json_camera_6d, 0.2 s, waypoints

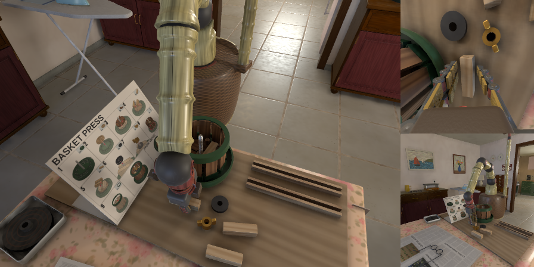R -33 211 755, 8 50 86, -29 84 -46, 42. Base. Camera 1519, 0 -70 -71
{"arm": {"position": [-0.033, 0.211, 0.755], "rotation": [0.955, 0.209, -0.212, -0.286, 0.838, -0.464], "gripper": 0.042}, "base": [0.000, 0.000, 0.000]}

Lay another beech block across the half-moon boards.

{"arm": {"position": [-0.033, 0.211, 0.755], "rotation": [0.955, 0.209, -0.212, -0.287, 0.839, -0.463], "gripper": 0.017}, "base": [0.000, 0.000, 0.000]}
